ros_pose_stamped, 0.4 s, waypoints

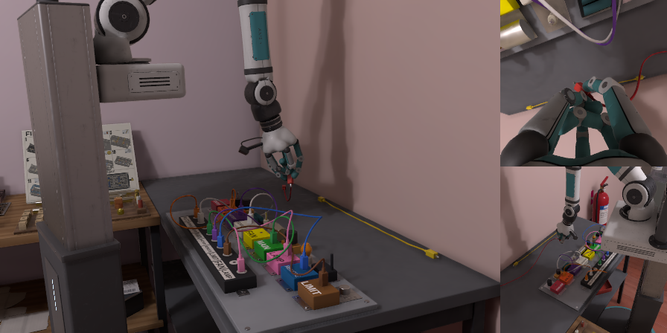R 480 -92 158, 33 -6 -94, 94 8 32, 14, tips 0 11 131, 13 -7 146, -14 -19 85, -8 6 144, 15 8 111. Base. Camera -326 -1103 445, 54 82 -19, 83 -56 -4
pose: {position: {x: 0.4798, y: -0.0923, z: 0.1580}, orientation: {x: 0.672, y: 0.721, z: 0.092, w: 0.141}}
gripper: {position: 0.0135}
thumb: {thumb_x: 0.0000, thumb_y: 0.0110, thumb_z: 0.1306}
index: {index_x: 0.0130, index_y: -0.0067, index_z: 0.1458}
middle: {middle_x: -0.0137, middle_y: -0.0187, middle_z: 0.0846}
ring: {ring_x: -0.0082, ring_y: 0.0060, ring_z: 0.1440}
little: {little_x: 0.0149, little_y: 0.0076, little_z: 0.1107}
base: {forward: 0.0000, left: 0.0000, turn_left: 0.000}

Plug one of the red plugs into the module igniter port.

pose: {position: {x: 0.4806, y: -0.0926, z: 0.1579}, orientation: {x: 0.672, y: 0.722, z: 0.092, w: 0.140}}
gripper: {position: 0.0154}
thumb: {thumb_x: 0.0000, thumb_y: 0.0182, thumb_z: 0.1225}
index: {index_x: 0.0020, index_y: 0.0003, index_z: 0.1388}
middle: {middle_x: -0.0126, middle_y: -0.0167, middle_z: 0.0927}
ring: {ring_x: 0.0058, ring_y: -0.0061, ring_z: 0.1317}
little: {little_x: 0.0195, little_y: 0.0064, little_z: 0.1025}
base: {forward: -0.0027, left: 0.0011, turn_left: 0.000}
